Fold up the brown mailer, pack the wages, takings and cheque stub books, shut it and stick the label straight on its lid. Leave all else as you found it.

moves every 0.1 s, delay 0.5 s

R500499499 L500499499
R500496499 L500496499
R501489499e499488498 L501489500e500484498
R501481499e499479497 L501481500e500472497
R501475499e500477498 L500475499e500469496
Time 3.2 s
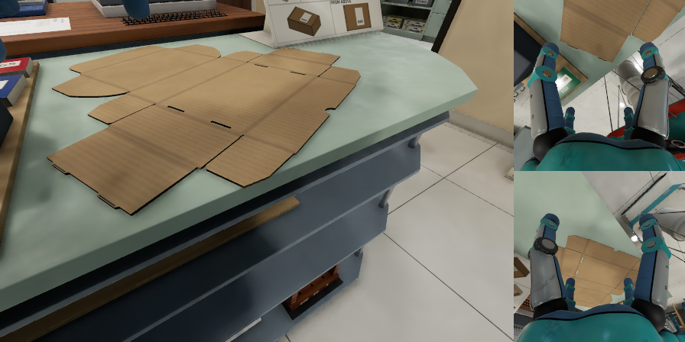C541 R557490343500600500418500443126t500427623i572500623m500572623r428500623e617429302 L465505288499600501582500557126t500573623i573500623m500427623r427500623e405466251 E465540

R500474499e500479499 L500474499e501471496
R500477500e501481500 L501477500e501473497
R500480499e501482501 L501479499e501476497
R500481499e501482501 L500481499e500477497
R500480500e500480500 L500480499e500476497
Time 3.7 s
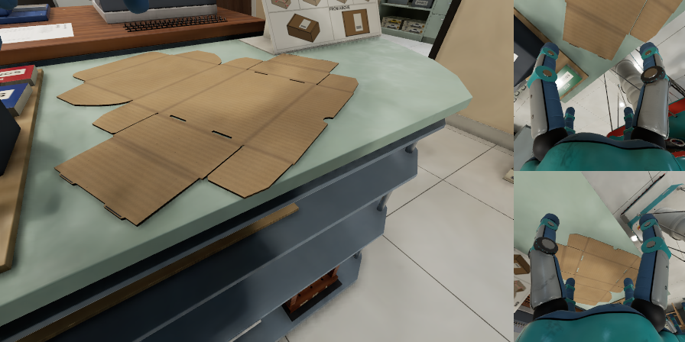C541 R558488343500600500418500443126t500427623i572500623m500572623r428500623e616428301 L465504288499600501582500557126t500573623i573500623m500427623r427500623e405462251 E465540

R500481500e499478499 L500481500e501477497
R500486500e497477499 L500487500e500481498
Re497483498 Le500490498
R500499499
hold
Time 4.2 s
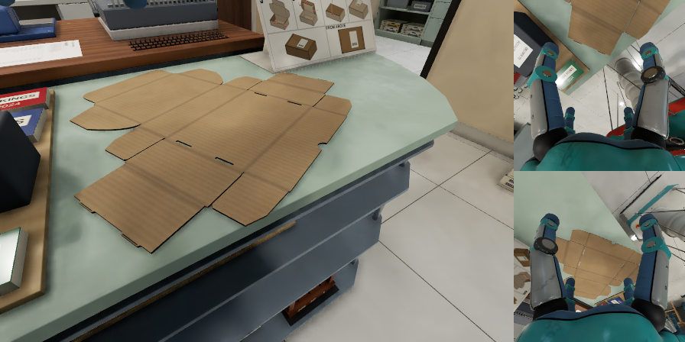C541 R557488343500600500418500443126t500427623i572500623m500572623r428500623e616429301 L465504289500600501582500557126t500573623i573500623m500427623r427500623e405460249 E465540

hold
hold
B499500500
B491500500
B481500500
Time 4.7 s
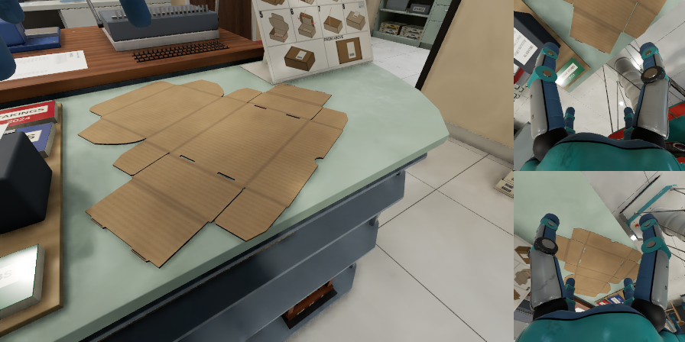C541 R557491343500600500418500443126t500427623i572500623m500572623r428500623e615427301 L465506289500600501582500557126t500573623i573500623m500427623r427500623e405460248 E465540

B480500500
B488500500
B496500502
B499500508
B499500517
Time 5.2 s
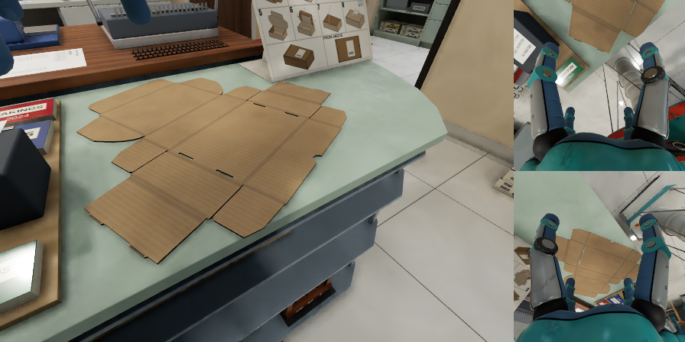C541 R557491343500600500418500443126t500427623i572500623m500572623r428500623e614427302 L465506289500600501582500557126t500573623i573500623m500427623r427500623e405460249 E465540

B500500524
R500498499 L501498498 B500501531
B500502538
B500503544
L500499499 B500504548
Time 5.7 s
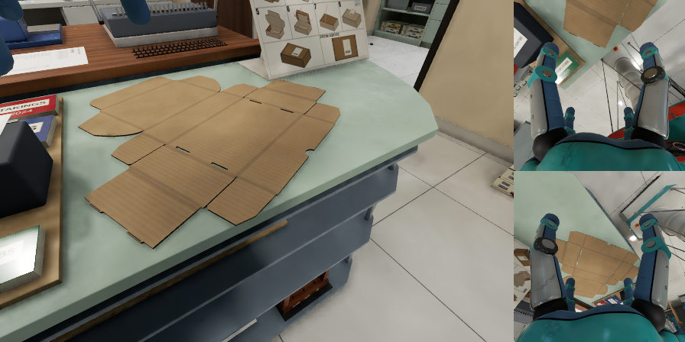C541 R557491343500600500418500443126t500427623i572500623m500572623r428500623e616427300 L465506289499600501582500557126t500573623i573500623m500427623r427500623e405460249 E465540

B500506553
R499499500 L499499500 B500507560
R499499500500499500500 B500508565
B501510568
R500499500 B501512572
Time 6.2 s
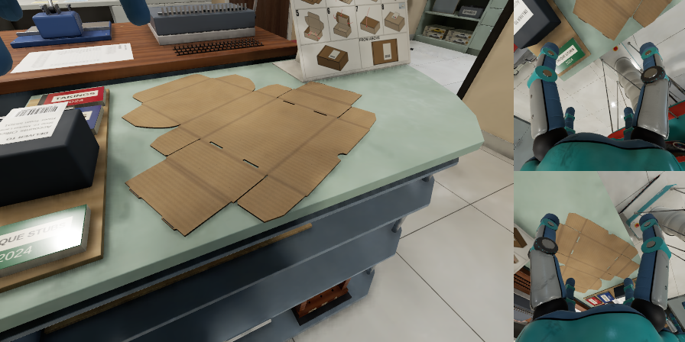C541 R557491343500600500418500443126t500427623i572500623m500572623r428500623e615427301 L465506289499600501582500557126t500573623i573500623m500427623r427500623e405460249 E465540

L499499500 B501514574
B502516580
B503518581
R498499500 B503520579
B503522578
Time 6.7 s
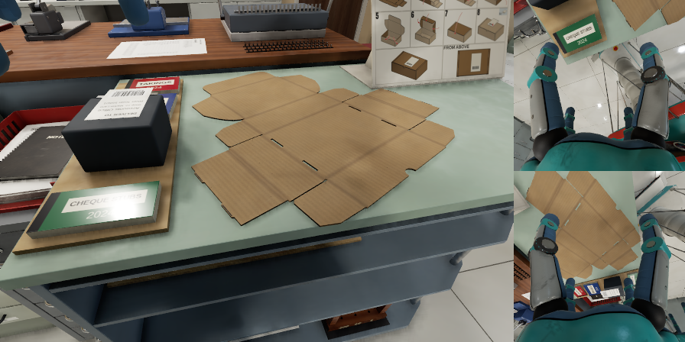C541 R557491343500600500418500443126t500427623i572500623m500572623r428500623e615427301 L464506289500600501582500557126t500573623i573500623m500427623r427500623e405460248 E465540

B503525574
L499499500 B503528571
B502530573
B502532569
B501534567
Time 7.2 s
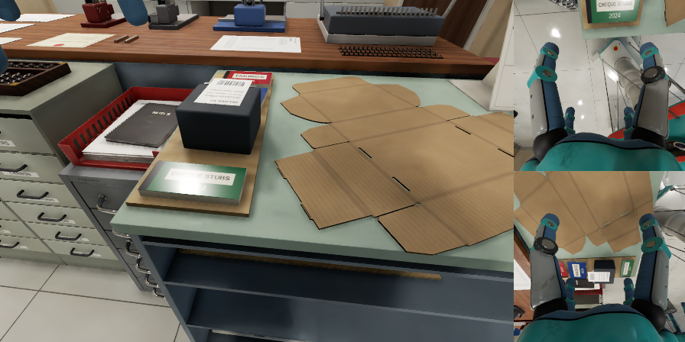C540 R557491343500600500418500443126t500427623i572500623m500572623r428500623e614427301 L464506288499600501582500557126t500573623i573500623m500427623r427500623e405460248 E465540

B501537563
B501539559
B500541553
B500544544
B499546543
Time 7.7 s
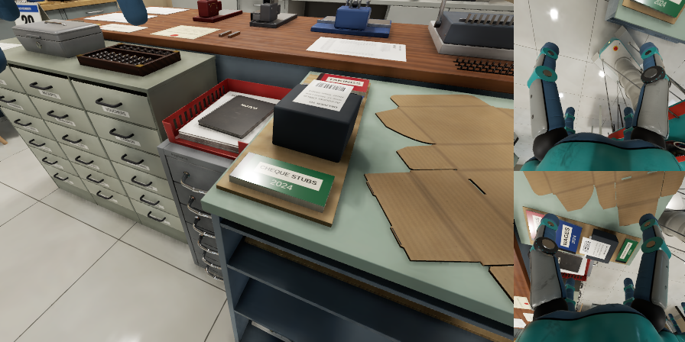C541 R557491343500600500418500443126t500427623i572500623m500572623r428500623e614427301 L464506288499600501582500557126t500573623i573500623m500427623r427500623e405460248 E465540

B499548536
B498550531
B498552525
R501499499 B498553519
B497555513
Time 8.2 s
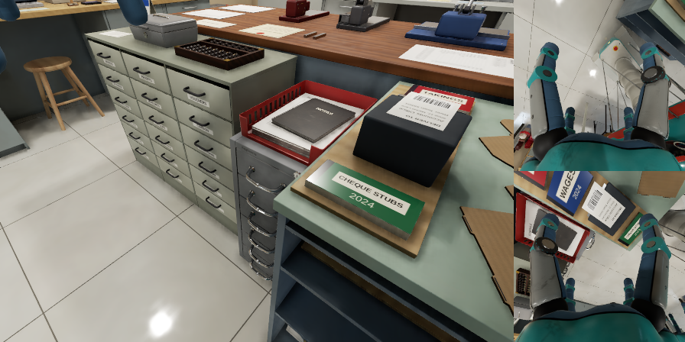C541 R557491343500600500418500443126t500427623i572500623m500572623r428500623e616427299 L464506288500600501582500557126t500573623i573500623m500427623r427500623e405460250 E465540

R500499500 B497556504
B496556504
R501498498 B495557499
B491557497
B483556506
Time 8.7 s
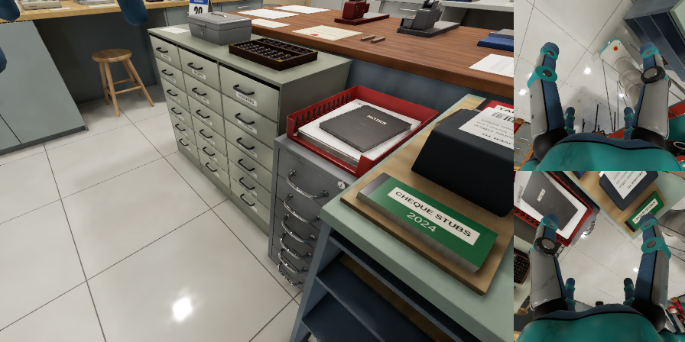C541 R557491343500600500418500443126t500427623i572500623m500572623r428500623e615427301 L464506288500600501582500557126t500573623i573500623m500427623r427500623e405460248 E465540

B471553523
B461552525
B453551525
B445550525
B438549524
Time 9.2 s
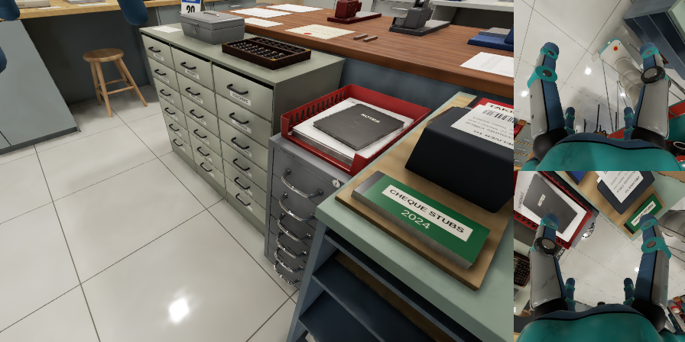C541 R557491343500600499418500443126t500427623i572500623m500572623r428500623e615427300 L464506288500600500582500557126t500573623i573500623m500427623r427500623e405460248 E465540

B433548524
B431547524
R500499500 B431545524
B433544524
B437543524
